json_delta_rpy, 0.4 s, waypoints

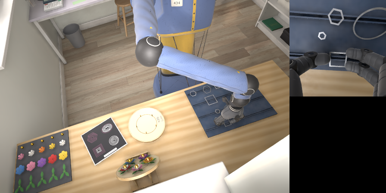R 774 141 805, -1 0 -100, -23 97 0, 30, tips 0 -26 158, 15 25 159, -15 27 160. Base. Camera 1193 -225 1848, -53 -7 -84, 7 99 -13

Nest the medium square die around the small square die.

{"arm": {"position": {"x": 14.5, "y": -139.1, "z": 22.2}, "rotation": {"roll": 0.1, "pitch": 0.1, "yaw": 2.1}, "grip": 0.19, "thumb": {"thumb_x": 0.0, "thumb_y": 0.2, "thumb_z": -0.3}, "index": {"index_x": 0.0, "index_y": -0.7, "index_z": 0.0}, "middle": {"middle_x": 0.0, "middle_y": -0.7, "middle_z": -0.1}}}
